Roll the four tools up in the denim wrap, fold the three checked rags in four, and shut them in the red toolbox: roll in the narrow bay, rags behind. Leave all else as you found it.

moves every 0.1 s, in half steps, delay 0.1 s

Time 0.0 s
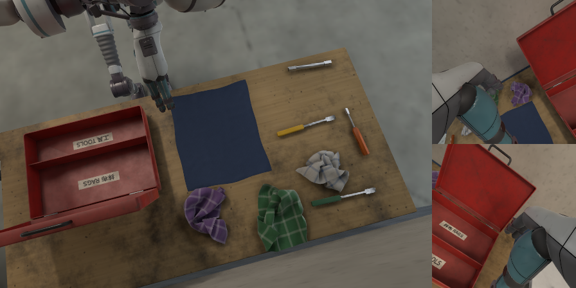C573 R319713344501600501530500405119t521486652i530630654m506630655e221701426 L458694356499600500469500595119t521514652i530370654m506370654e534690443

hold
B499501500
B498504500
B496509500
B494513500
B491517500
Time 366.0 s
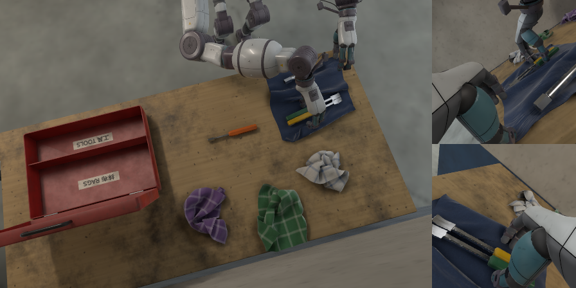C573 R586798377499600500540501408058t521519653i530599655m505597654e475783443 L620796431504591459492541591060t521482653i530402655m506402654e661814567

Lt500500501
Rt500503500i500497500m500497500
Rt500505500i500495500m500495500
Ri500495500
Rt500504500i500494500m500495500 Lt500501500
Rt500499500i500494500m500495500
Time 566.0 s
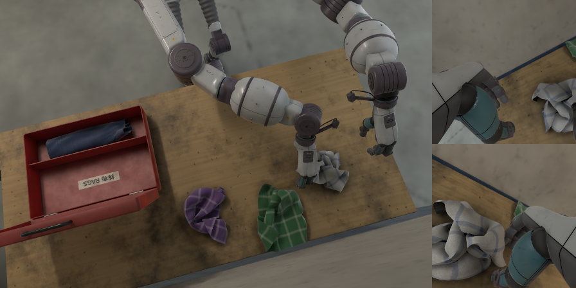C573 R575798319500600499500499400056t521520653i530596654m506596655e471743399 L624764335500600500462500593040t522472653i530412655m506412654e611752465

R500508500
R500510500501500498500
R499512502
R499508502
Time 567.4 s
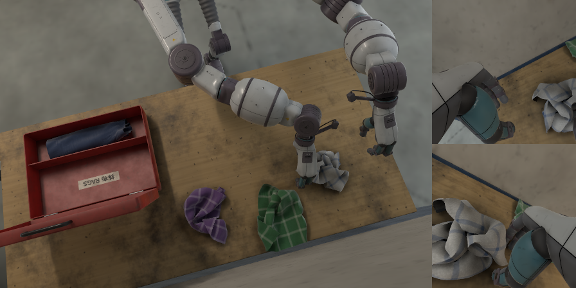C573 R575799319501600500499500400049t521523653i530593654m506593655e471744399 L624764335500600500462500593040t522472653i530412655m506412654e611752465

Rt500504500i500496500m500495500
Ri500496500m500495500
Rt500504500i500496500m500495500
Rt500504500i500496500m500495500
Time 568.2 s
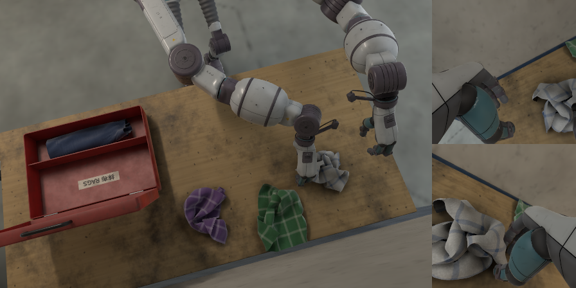C573 R575799319501600500499500400030t522531653i530583654m506581655e471744399 L624764335500600500462500593040t522472653i530412655m506412654e611752465

Rt500505500i500496500m500495500
Rt500505500i500496500m500495500
Rt500505500i500496500m500495500
Rt500505500i500496500m500495500
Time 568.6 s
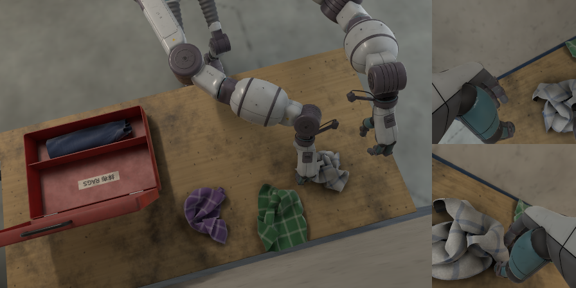C573 R575799319501600500499500400020t522537654i530578654m506575655e471744399 L624764335500600500462500593040t522472653i530412655m506412654e611752465

Rt500506500i500495500m500495500
Rt500506500i500495500m500495500
Rt500506500i500495500m500495500
Rt500506500i500495500m500495500
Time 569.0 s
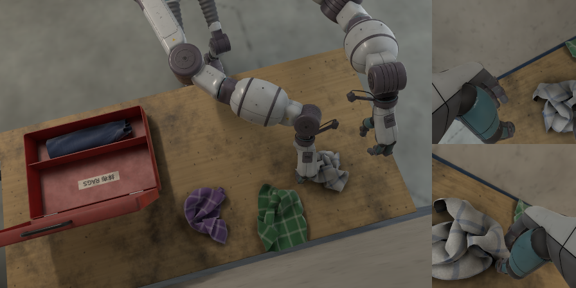C573 R575799319501600500499500400008t522542654i530573655m506569655e471744399 L624764335500600500462500593040t522472653i530412655m506412654e611752465

Rt500506500i500495500m500494500
Rt500507499i500495500m500494499
Rt500507499i500495500
Rt500507500i500494500
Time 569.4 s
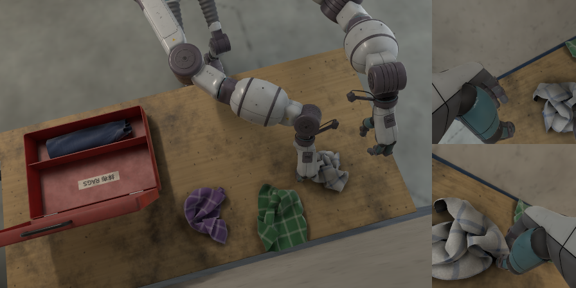C573 R575799319501600500499500400000t522548654i530568655m506562655e471744399 L624764335500600500462500593040t522472653i530412655m506412654e611752465

Rt499503499i500493499m500498500
Rt500511496i500492497m500496498
Rt501524491i499484493m500492496
Rt503536485i499478490m501489494
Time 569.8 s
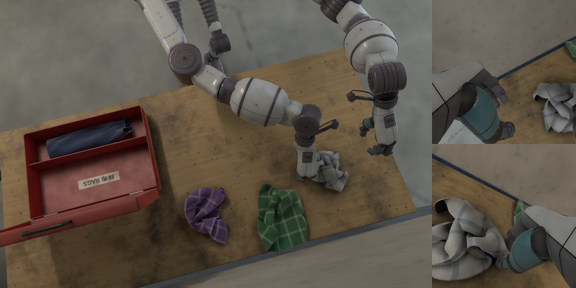C573 R575799319501600500499500400000t522547654i530566656m506561655e471744399 L624764335500600500462500593040t522472653i530412655m506412654e611752465

Rt503537484i498476489m501489494
Ri500475489
hold
hold
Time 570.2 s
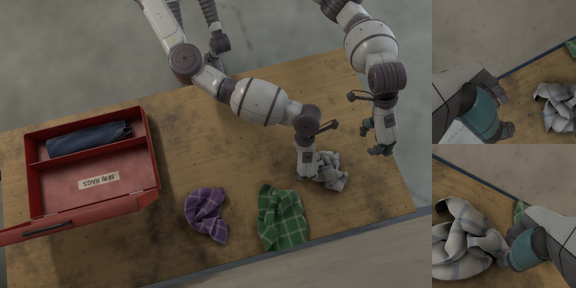C573 R575799319501600500499500400000t522551654i530567656m505559654e470744399 L624764335500600500462500593040t522472653i530412655m506412654e611752465

R499502502t504534485
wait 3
R500500500
hold
hold
R499500502
hold
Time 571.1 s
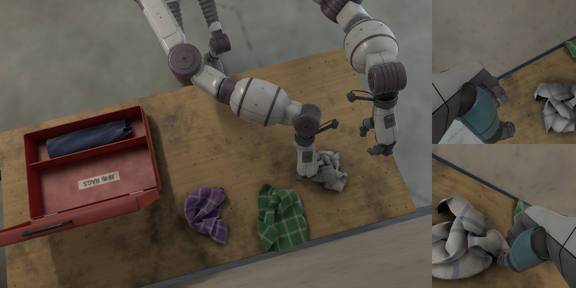C573 R575799319501600500499500400000t521551654i529567656m504559653e470744399 L624764335500600500462500593040t522472653i530412655m506412654e611752465

hold
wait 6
R500496500 L501500503
R500490500
R501478503 L502500508
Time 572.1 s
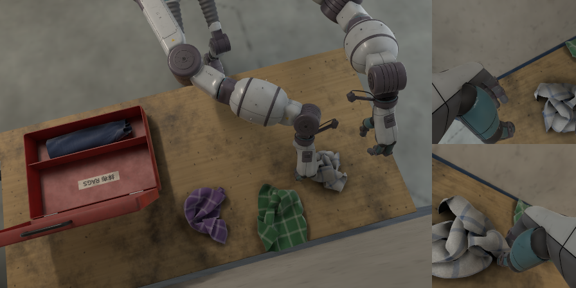C573 R575799320501600500499500400000t521551654i529567656m504559653e470744398 L624764335500600500462500593040t522472653i530412655m506412654e611752465

R499470504 L502500511
R498460506 L503500514
R497456508 L501500516
R496452509502500501500 L502500518
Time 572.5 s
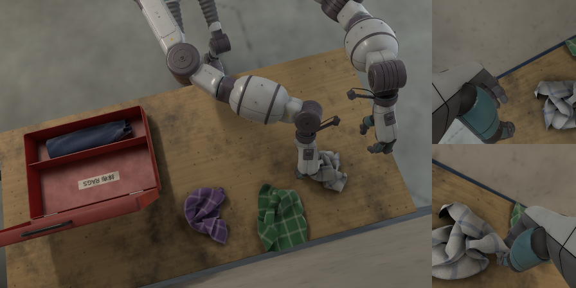C573 R574793320501600500499500400000t521551654i529567656m504559653e469741398 L624764337500600500462500593040t522472653i530412655m506412654e613753467

R492448512e486466493 L501498520500502500500
R485440514500498500500e471456485 L496496524500504500500
R476434520500494500500e456456479 L492496526500506500500
R469428524502492501500 L487494530500508500500
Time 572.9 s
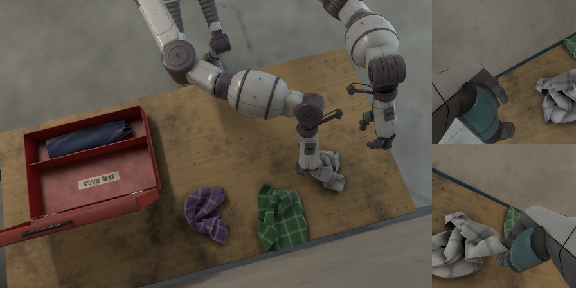C573 R573782323500600500500500400000t521551654i529567656m504559653e465735396 L624764341500600499463501593040t522472653i530412655m506412654e615754471

R465424527502490501500 L486494531502510501500
R463420528502490501500e442452482 L486492531502510501500
R461420529502492501500e444448486 L487492533502510501500
R462418530503492499500e447452488 L484494533500512500500
